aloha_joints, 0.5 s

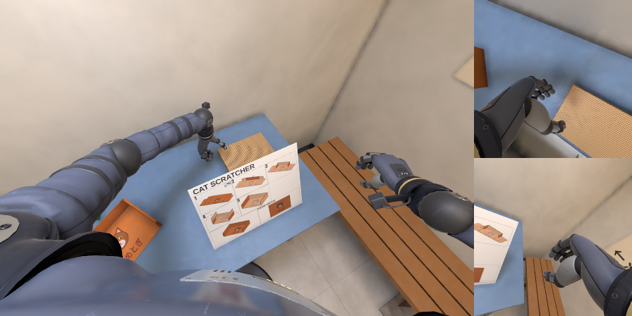R joints 36 82 -68 132 7 -41 76, 456 -281 345, 29 6 -96, 94 18 29, 31, tips 14 24 124, 21 69 125, 4 70 125, -13 70 122, -27 73 110. L joints 48 23 -66 50 57 -70 128, 598 206 117, 14 -58 -80, 18 -78 60, 65, tips 15 -6 124, 21 -86 125, 4 -86 125, -13 -87 122, -28 -89 109. Torso joints 933. Base. Head 12 57. Camera 118 15 850, 53 11 -84, 21 -98 0
[0.845, 0.404, -1.152, 0.868, 0.997, -1.222, 2.226, 0.68, 0.015, -0.006, 0.124, 0.021, -0.086, 0.125, 0.004, -0.086, 0.125, -0.013, -0.087, 0.122, -0.028, -0.089, 0.109, 0.635, 1.429, -1.190, 2.303, 0.129, -0.714, 1.322, 0.32, 0.014, 0.024, 0.124, 0.021, 0.069, 0.125, 0.004, 0.070, 0.125, -0.013, 0.070, 0.122, -0.027, 0.073, 0.110, 0.933, 0.000, 0.000, 0.000, 0.209, 1.000]

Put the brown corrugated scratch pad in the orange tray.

[0.706, 0.423, -1.095, 1.039, 0.902, -1.168, 2.699, 0.68, 0.015, -0.007, 0.124, 0.021, -0.087, 0.125, 0.004, -0.087, 0.125, -0.013, -0.087, 0.122, -0.027, -0.089, 0.109, 0.635, 1.429, -1.190, 2.303, 0.129, -0.714, 1.322, 0.32, 0.015, 0.024, 0.124, 0.021, 0.069, 0.125, 0.004, 0.069, 0.126, -0.013, 0.070, 0.122, -0.027, 0.073, 0.110, 0.933, 0.000, 0.000, 0.000, 0.209, 1.000]
